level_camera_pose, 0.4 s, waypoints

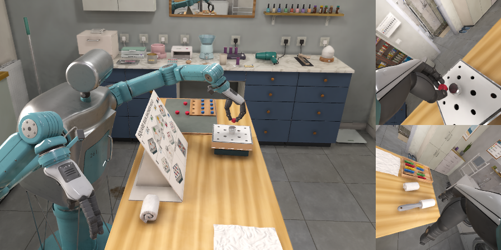R -229 516 573, 0 100 0, 71 0 -71, 96, tips 15 -12 123, 21 106 124, 4 106 125. L 213 615 1329, -1 100 0, -99 -1 15, 15, tips 15 -31 124, 24 -60 125, 6 -61 125. Base. Camera 1588, 0 44 90, 100 -1 0
R443629393500600500571500429096t500500500i500500500m500500500 L553654582499600500401499515015t500500500i500500500m500500500 B500500500

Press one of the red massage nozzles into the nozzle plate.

L558659569499600500400499508000t501487497i499506499m500506498
